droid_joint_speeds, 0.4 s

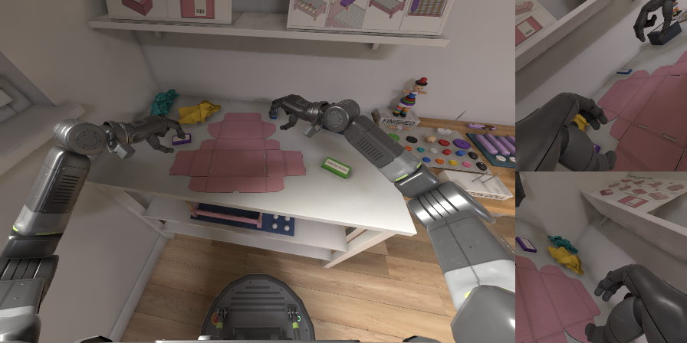R joints 65 35 -53 87 70 -35 -8, 651 -72 137, 39 38 -84, 59 59 54, 42, tips 15 18 124, 24 74 126, 6 75 125, -10 40 66, -21 39 60. L joints 34 48 -9 108 68 -62 -8, 548 268 125, 29 -24 -92, -79 48 -38, 40, tips 15 -19 124, 24 -75 125, 6 -74 125, -10 -40 67, -22 -39 59. Torso joints 216. Base. Head 0 46. Camera 131 1 515, 61 0 -79, 0 -100 0

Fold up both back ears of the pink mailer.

[-0.07, 0.00, -0.01, -0.06, 0.05, 0.07, -0.11, 0.58, 0.000, -0.009, 0.001, 0.001, 0.004, 0.001, 0.000, 0.004, 0.001, 0.000, 0.000, 0.003, 0.000, 0.000, 0.000, 0.52, -0.51, -0.24, -1.02, 0.49, 0.18, -1.22, 0.59, 0.000, 0.000, 0.000, 0.000, 0.000, 0.000, 0.000, 0.000, 0.000, 0.000, 0.000, 0.000, 0.000, 0.000, 0.000, -0.002, 0.000, 0.000, 0.000, 0.00, 0.00]
